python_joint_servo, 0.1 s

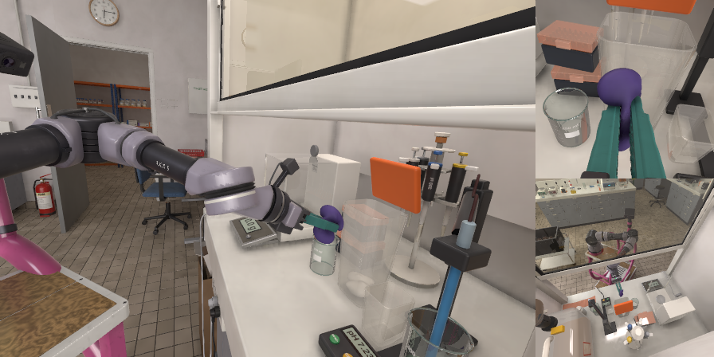R joints -117 83 -84 125 -7 -65 -67, 590 471 187, 60 69 -39, 75 -66 0, 8. Camera 656 -26 404, -39 89 -24, 91 42 6
arm.servo_j([-2.042, 1.442, -1.467, 2.175, -0.120, -1.129, -1.175])
arm.gripper.move(0.008)

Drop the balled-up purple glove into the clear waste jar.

arm.servo_j([-2.057, 1.467, -1.535, 2.181, -0.016, -1.077, -1.200])
arm.gripper.move(0.004)
